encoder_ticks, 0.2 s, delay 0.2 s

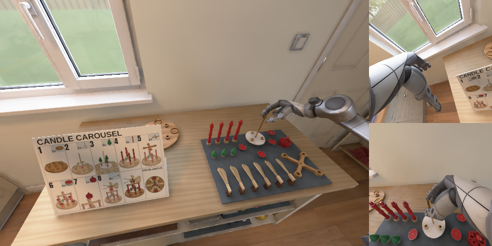R joints 4 74 -1 85 -69 47 -172, 590 -483 966, 16 65 -74, 98 -21 3, 21, tips 15 31 134, 25 69 135, 7 69 135, -11 44 71. L joints 61 123 -37 129 100 -70 51, 455 480 1227, 0 -1 -100, -97 -26 0, 104, tips 9 10 133, 25 -112 135, 6 -113 135, -11 -113 131. Torso joints 682. Base. Camera 136 -15 1388, 74 -12 -66, -16 -99 0
2091,2894,2033,3015,1265,2581,89,21,15,31,134,25,69,135,7,69,135,-11,44,71,2747,3448,1629,3520,3180,1247,2632,104,9,10,133,25,-112,135,6,-113,135,-11,-113,131,682,0,0,2048

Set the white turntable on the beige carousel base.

2091,2871,2050,3009,1239,2598,90,8,16,42,131,24,64,133,7,63,132,-11,44,68,2748,3447,1630,3519,3181,1244,2632,104,9,10,133,25,-112,135,6,-113,135,-11,-113,131,681,0,0,2048
